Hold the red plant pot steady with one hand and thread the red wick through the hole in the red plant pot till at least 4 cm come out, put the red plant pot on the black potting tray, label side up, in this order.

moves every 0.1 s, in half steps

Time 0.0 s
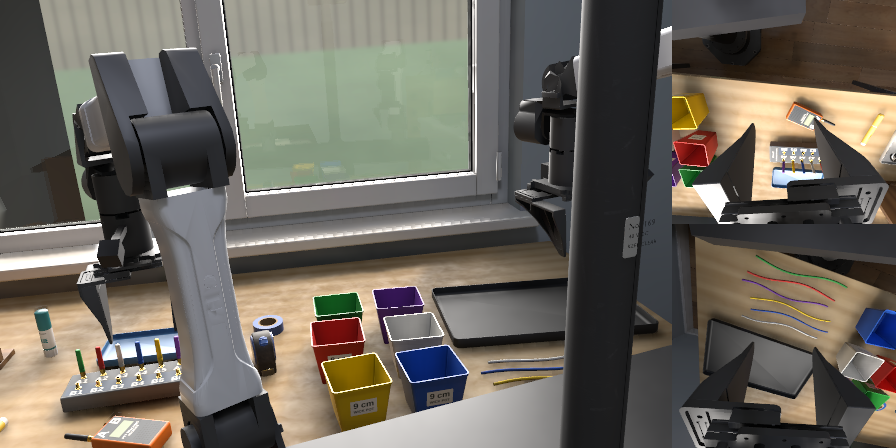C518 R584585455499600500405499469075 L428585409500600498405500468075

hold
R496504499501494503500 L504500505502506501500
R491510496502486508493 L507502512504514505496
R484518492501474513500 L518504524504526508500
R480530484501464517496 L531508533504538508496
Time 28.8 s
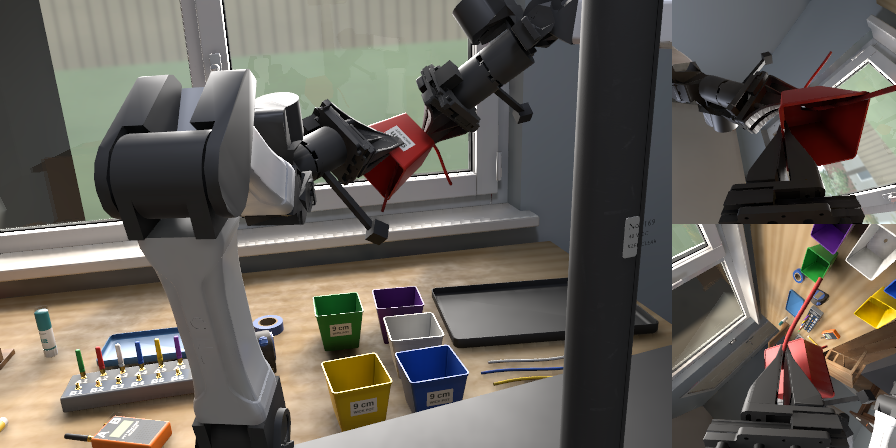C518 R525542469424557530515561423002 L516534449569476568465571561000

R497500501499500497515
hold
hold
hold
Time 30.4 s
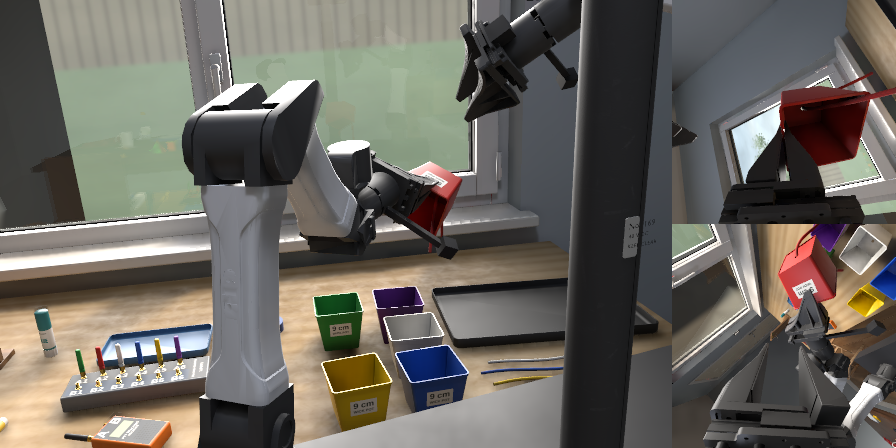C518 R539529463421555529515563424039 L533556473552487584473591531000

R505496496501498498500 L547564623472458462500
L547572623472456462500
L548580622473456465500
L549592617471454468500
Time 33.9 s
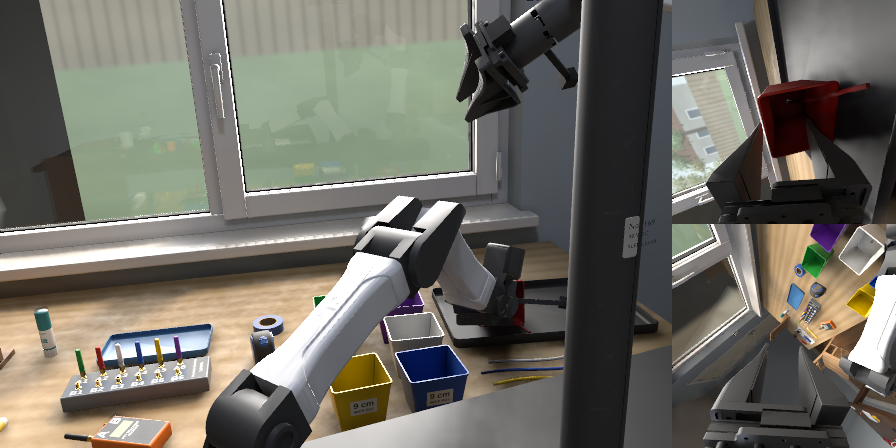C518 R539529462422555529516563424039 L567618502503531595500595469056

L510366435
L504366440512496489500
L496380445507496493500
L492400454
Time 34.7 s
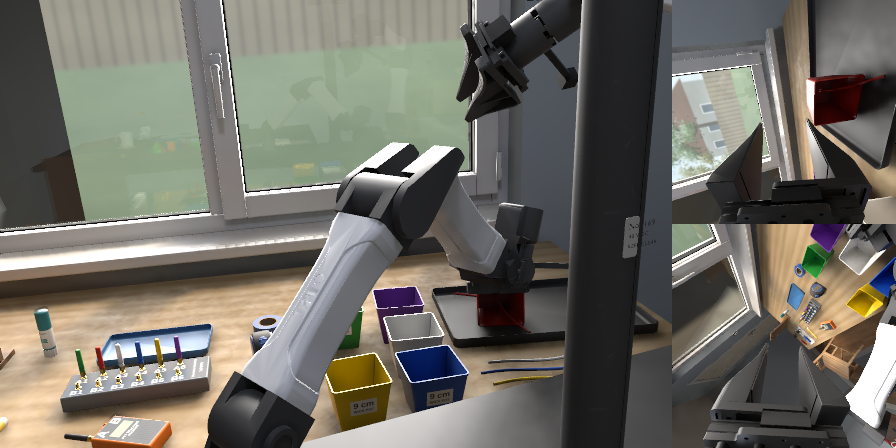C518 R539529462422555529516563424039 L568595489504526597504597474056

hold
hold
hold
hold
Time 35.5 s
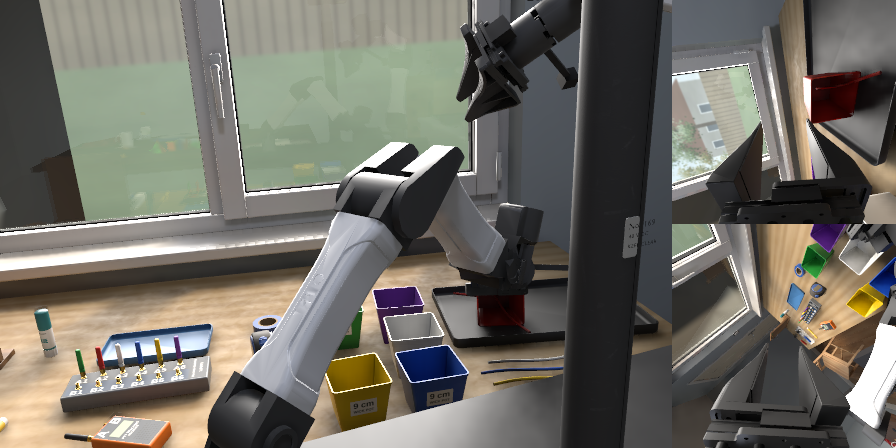C518 R539529462422555529516563424039 L567596488503527596503596473056

hold
hold
hold
hold
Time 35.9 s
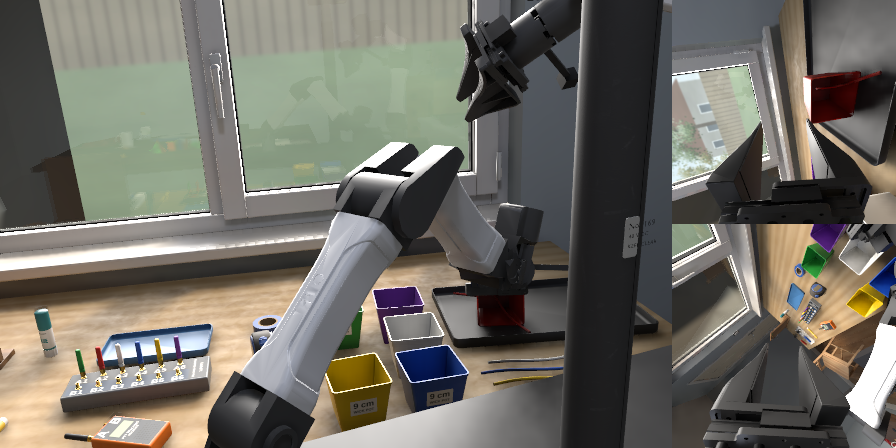C518 R539529462422555529516563424039 L567596488503527596503596473056

done
